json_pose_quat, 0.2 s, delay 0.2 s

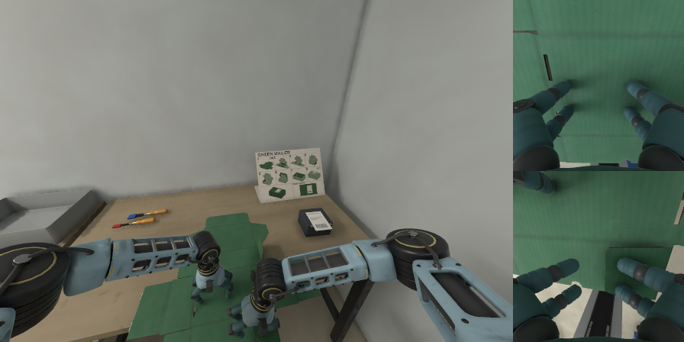R 366 -44 19, 0 24 -97, -1 -97 -24, 40, tips 19 -28 113, 19 28 113, -19 28 113, -19 -29 113. L 481 57 15, 0 0 -100, -1 -100 0, 69, tips 19 43 129, 19 -42 129, -19 -42 129, -19 43 129. Base. Head -11 28. Camera 141 -18 640, 87 -18 -46, -20 -98 0
{"right": {"position": [0.366, -0.044, 0.019], "rotation": [0.121, -0.993, 0.004, 0.001], "gripper": 0.040, "thumb": [0.019, -0.028, 0.113], "index": [0.019, 0.028, 0.113], "middle": [-0.019, 0.028, 0.113], "ring": [-0.019, -0.029, 0.113]}, "left": {"position": [0.481, 0.057, 0.015], "rotation": [0.000, 1.000, -0.004, 0.001], "gripper": 0.069, "thumb": [0.019, 0.043, 0.129], "index": [0.019, -0.042, 0.129], "middle": [-0.019, -0.042, 0.129], "ring": [-0.019, 0.043, 0.129]}, "base": [0.000, 0.000, 0.000], "head": [-0.200, 0.482]}

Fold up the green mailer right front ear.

{"right": {"position": [0.366, -0.073, 0.058], "rotation": [0.124, -0.992, 0.004, 0.000], "middle": [-0.019, 0.028, 0.112], "ring": [-0.019, -0.029, 0.112]}, "left": {"position": [0.481, 0.057, 0.006], "rotation": [0.000, 1.000, -0.004, 0.000], "gripper": 0.070, "thumb": [0.019, 0.044, 0.129], "middle": [-0.019, -0.040, 0.130], "ring": [-0.019, 0.044, 0.130]}}
